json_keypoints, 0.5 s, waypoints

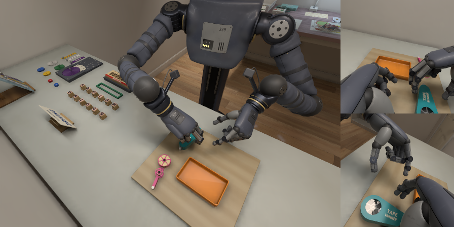R 534 43 65, -23 8 -97, 23 97 2, 66, tips 15 6 124, 23 87 125, 6 88 125, -10 40 66, -22 39 59. L 507 132 86, 19 -68 -71, -97 -26 0, 47, tips 15 -4 124, 15 -89 126, 6 -44 74, -10 -40 66, -22 -39 59. Base. Camera 859 141 535, -60 -31 -74, -43 90 -3
{"right": {"points": [562.3, 33.7, 181.1, 524.4, 1.2, 63.8, 544.5, 84.9, 65.7], "thumb": [15.0, 6.3, 124.4], "index": [23.4, 87.2, 125.4], "middle": [6.1, 87.7, 125.1], "ring": [-9.9, 40.4, 66.4], "little": [-21.7, 38.9, 59.3]}, "left": {"points": [484.3, 213.6, 170.5, 474.2, 123.2, 85.4, 538.9, 140.6, 85.7], "thumb": [15.4, -4.3, 123.9], "index": [14.8, -89.0, 125.6], "middle": [6.1, -43.5, 73.8], "ring": [-10.3, -39.8, 66.1], "little": [-21.6, -38.9, 59.2]}, "base": [0.0, 0.0, 0.000]}

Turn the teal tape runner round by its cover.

{"right": {"points": [544.4, 38.1, 144.9, 506.7, 6.2, 27.3, 526.1, 90.2, 30.0], "thumb": [15.1, 6.1, 124.4], "index": [23.3, 87.3, 125.4], "middle": [6.0, 87.1, 125.4], "ring": [-9.9, 40.4, 66.5], "little": [-21.5, 38.9, 59.2]}, "left": {"points": [484.0, 213.1, 170.9, 474.0, 122.7, 85.7, 538.8, 140.1, 86.0], "thumb": [15.3, -4.3, 123.9], "index": [14.9, -88.6, 125.2], "middle": [6.1, -43.5, 73.7], "ring": [-10.4, -39.9, 66.2], "little": [-21.4, -38.9, 59.1]}, "base": [-0.1, 0.0, 0.000]}
